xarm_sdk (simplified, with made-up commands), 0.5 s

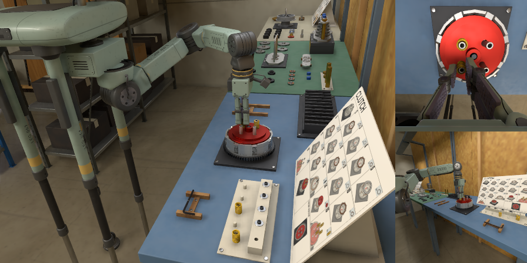R 665 20 120, 0 0 -100, 0 -100 0, 17. Base. Camera 834 -919 605, -29 82 -49, 95 29 -8
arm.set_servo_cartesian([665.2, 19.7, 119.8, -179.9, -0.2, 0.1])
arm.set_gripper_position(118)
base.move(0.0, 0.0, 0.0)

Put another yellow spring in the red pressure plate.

arm.set_servo_cartesian([665.1, 19.1, 121.6, -180.1, -0.1, 0.1])
arm.set_gripper_position(224)
base.move(-0.1, 0.0, 0.0)
